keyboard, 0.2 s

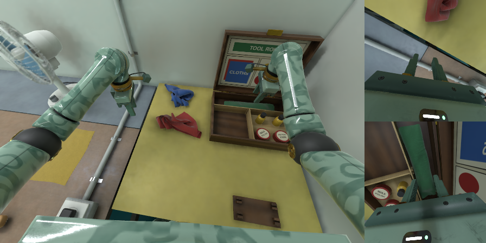R 330 451 462, 2 98 17, 14 -18 97, 41. L -203 451 386, 0 100 -1, 11 -1 -99, 35. Base. Head 3 54. Camera 1330, 0 81 58, 100 0 0

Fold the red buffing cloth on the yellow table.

R> a14 s6 i1 e5 j1 x3 L> d11 f1 w2 e3
